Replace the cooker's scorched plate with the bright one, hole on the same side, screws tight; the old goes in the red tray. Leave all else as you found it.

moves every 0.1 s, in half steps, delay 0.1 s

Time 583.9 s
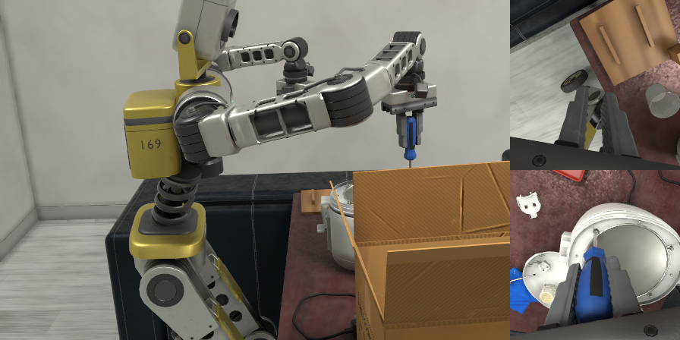C519 R575624638502600501405503468024e534581578 L518643754499600500572500431015e453599783

R499512502499590502500
R499512502499602502500
R499512502500608500500
R501512503500608500500
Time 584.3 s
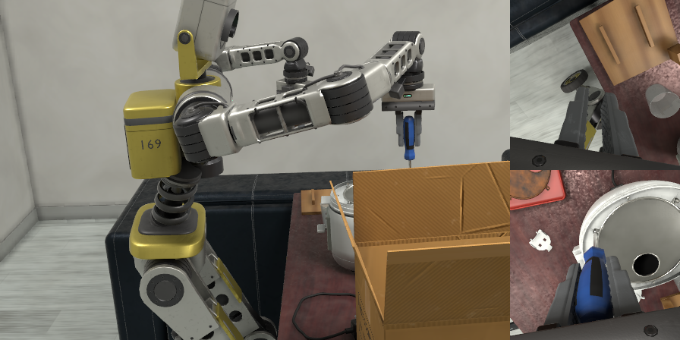C519 R574624638502600499406502534024e534580578 L518643754499600500572500431015e453599783

R501512503499608502500e500490508
R503512503499610502500
R501512503500610500500
R503512503500610500500
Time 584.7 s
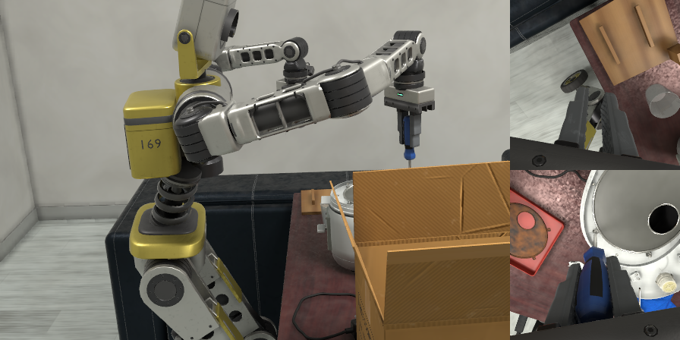C519 R575624639501600498457502590024e534578580 L518643754499600500572500431015e453599783

R504512501500612500500
R504512501500612500500
R504512499500610500500
R504512499499606502500
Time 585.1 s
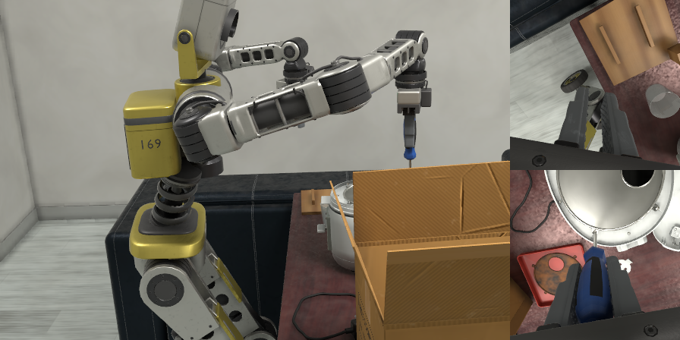C519 R575624639499600498543502590024e534576582 L518643754499600500572500431015e453599783

R504512499499596502500
R503512499498580499500e497490503
R503512499498548499500
hold
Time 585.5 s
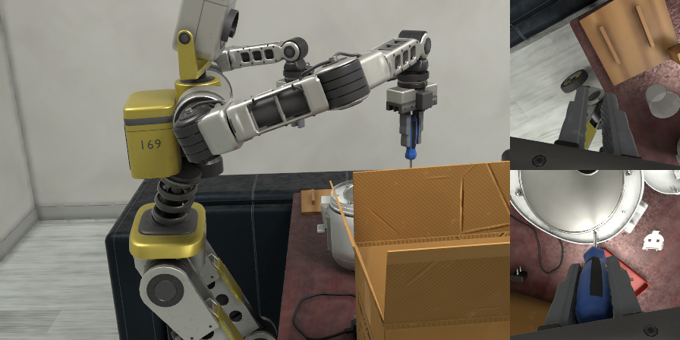C519 R576624639498600499583502556024e533574582 L518643754499600500572500431015e453599783

hold
hold
R501494498500492500500
R501482498500476500500
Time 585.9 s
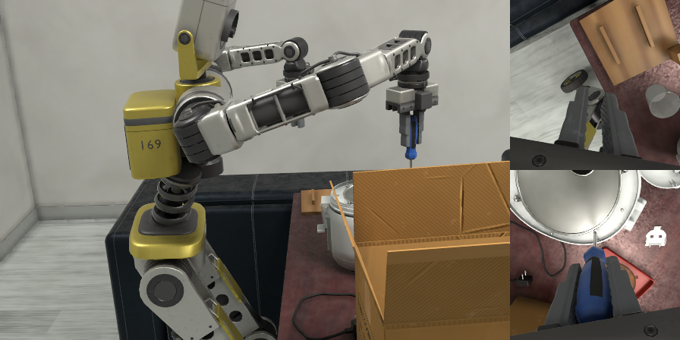C519 R576624639498600499583502555024e533574582 L518643754499600500572500431015e453599783

R498480499500450500500
R494490500502424501500
R488500498501406503500
R484500499502396501500
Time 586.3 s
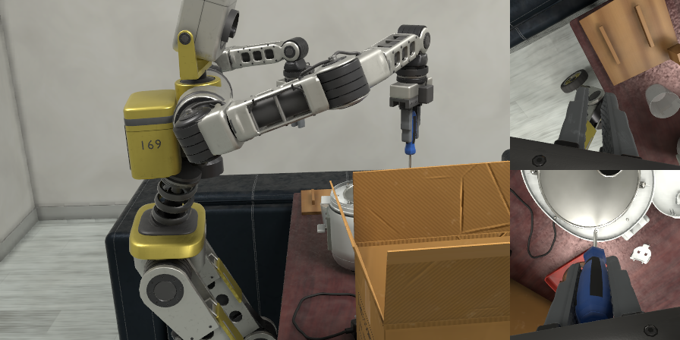C519 R575621639498600499553502584024e533574582 L518643754499600500572500431015e453599783

R479500500504392501500
R475500499504392501500
R473500500504392501500
R470500501504392501500
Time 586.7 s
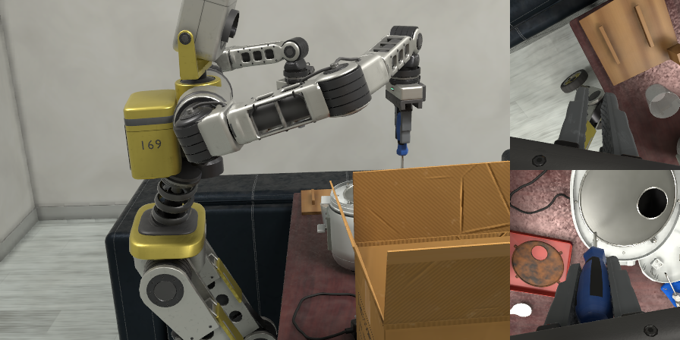C519 R570622638498600500477500597024e533576579 L518643754499600500572500431015e453599783

R466500502504392501500e497506482
R464500501504392501500e495504482
R462500501504392499500
R462500501504392499500
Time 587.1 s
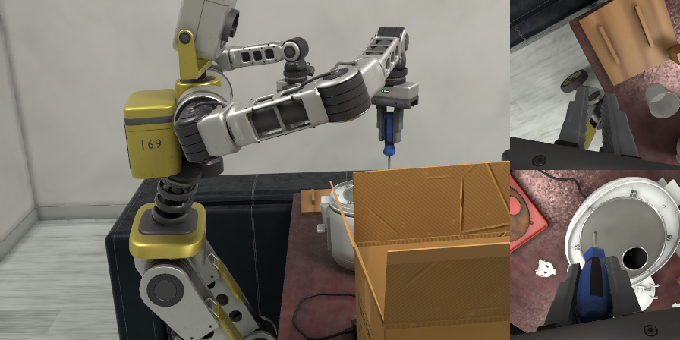C519 R563622639498600501414498550024e533578575 L518643754499600500572500431015e453599783

R464498501503392499500
R463500503503392499500
R463500503504392499500
R464500501504392501500
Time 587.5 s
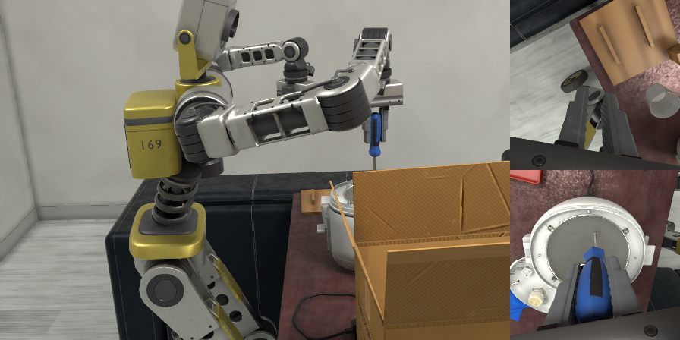C519 R554621639498600502407499463024e532582571 L518643754499600500572500431015e453599783

R464500501503392499500
R468500503503392499500e500508494
R470500503503394499500e494490492
R474500502503394499500e494490492
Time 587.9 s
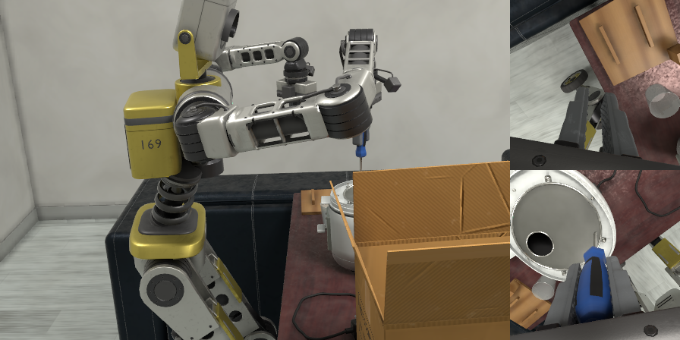C519 R547621640498600502453501412024e532584570 L518643754499600500572500431015e453599783

R479500502505392497500e499504496
R482500503505392497500e503512499
R487500502503392497500e498494499
R491500501501394496500e498494499
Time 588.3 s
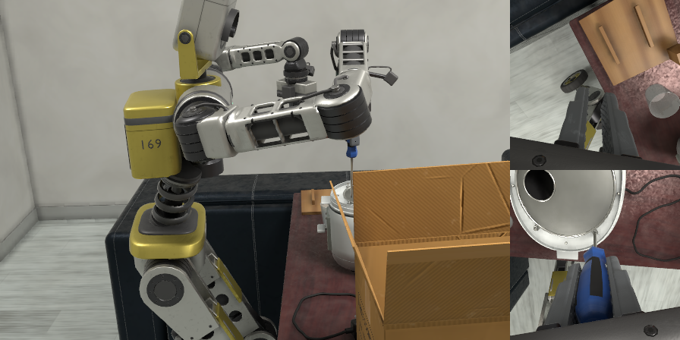C519 R543622640498600503531504405024e532584569 L518643754499600500572500431015e453599783

R496500501501402498500e502504501
R497502501501418498500
R500502500501452498500
R500500500
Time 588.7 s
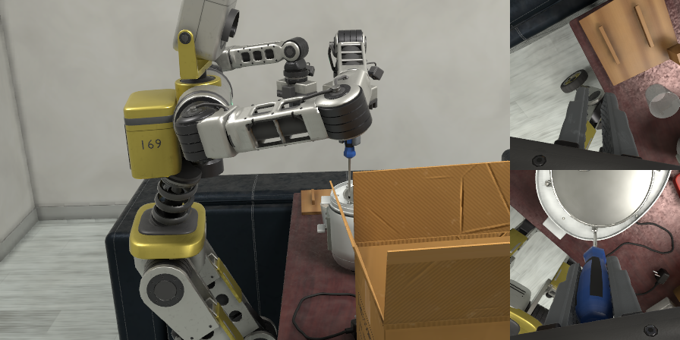C519 R542622640498600503584503445024e532584570 L518643754499600500572500431015e453599783

R500500500500498500500
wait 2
R498502499
R497504501502500501500
R499504502
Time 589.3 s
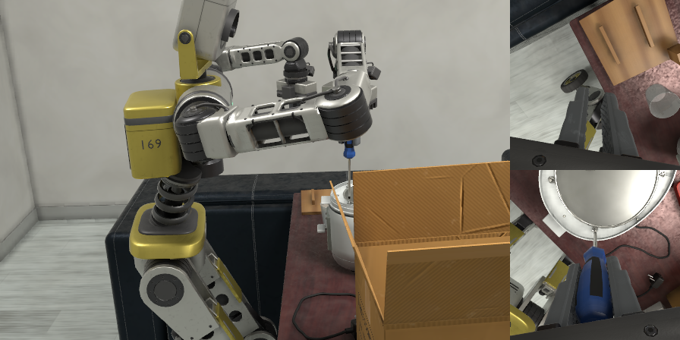C519 R542622640498600503584504446024e532585570 L518643754499600500572500431015e453599783

R500504500
R500508500
R500510500
hold
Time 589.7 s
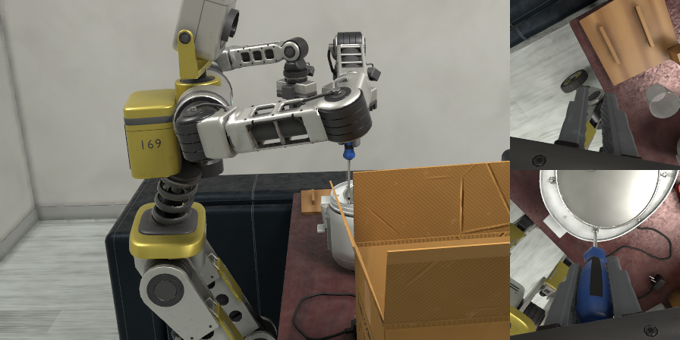C519 R542623640498600504584504446024e532585569 L518643754499600500572500431015e453599783

hold
R500502500
R500496500
hold
R500502500
R500508500
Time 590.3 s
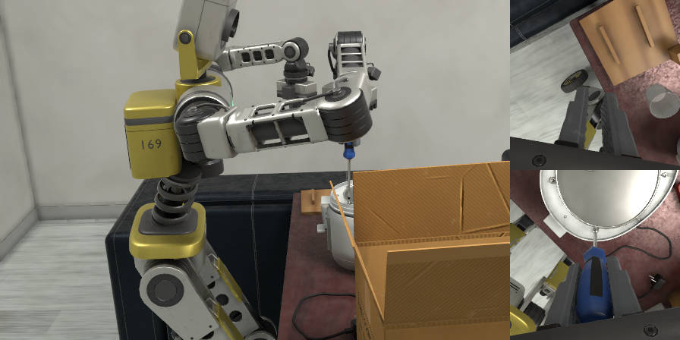C519 R542622640498600503584504446024e532585569 L518643754499600500572500431015e453599783

R500510500
hold
hold
R503502499
R503496499
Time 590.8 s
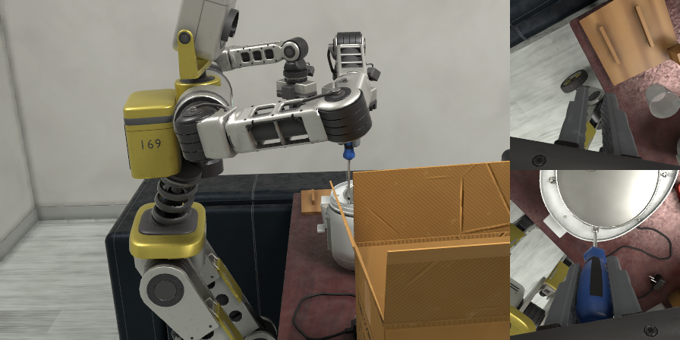C519 R542623640498600503584504446024e532585569 L518643754499600500572500431015e453599783

hold
R500502500
R500508500
R500508500
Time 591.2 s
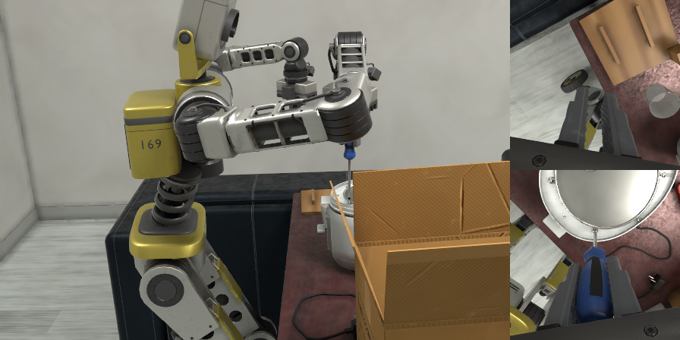C519 R542623640498600503584504446024e532585569 L518643754499600500572500431015e453599783

R500508500
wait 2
R502508501497502501500
R501508503497506501500
R494508506493504496500
R487508508491506489500
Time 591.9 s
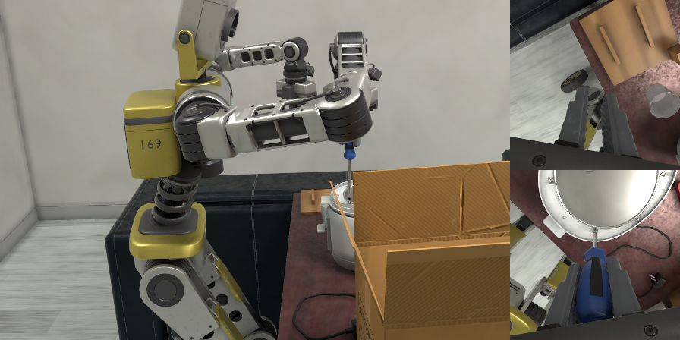C519 R542623641497600503583504445024e533585570 L518643754499600500572500431015e453599783

R489508507494524492500
R499508502498542499500
R508508494504534508500
R512508487510516509500
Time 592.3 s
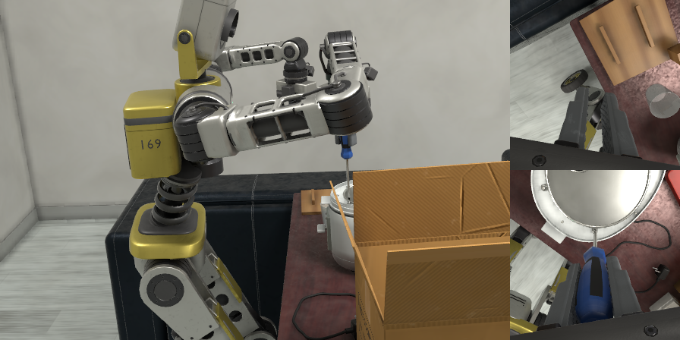C519 R540623642502600498573497432024e533583573 L518643754499600500572500431015e453599783

R509508490508520507500
R503508497501530503500e495496490
R496508507493524496500
R492508512488514492500
